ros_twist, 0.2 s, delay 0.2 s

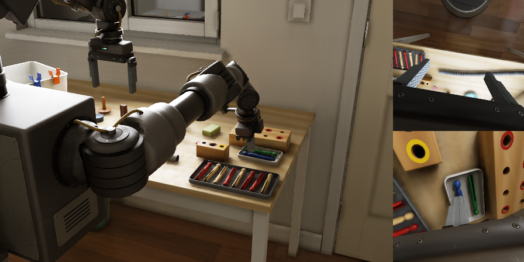R 774 -263 45, 29 -4 -96, 96 4 29, 0. L 456 26 312, 0 0 -100, 0 100 0, 110. Camera -483 -691 699, 82 41 -41, 44 -90 -1

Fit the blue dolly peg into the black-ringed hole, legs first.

right_twist: {linear: {x: 0.002, y: 0.000, z: 0.001}, angular: {x: 0.00, y: 0.00, z: 0.00}}
right_gripper: {position: 0.019}
left_twist: {linear: {x: 0.000, y: 0.000, z: 0.000}, angular: {x: 0.00, y: 0.00, z: 0.00}}
left_gripper: {position: 0.110}
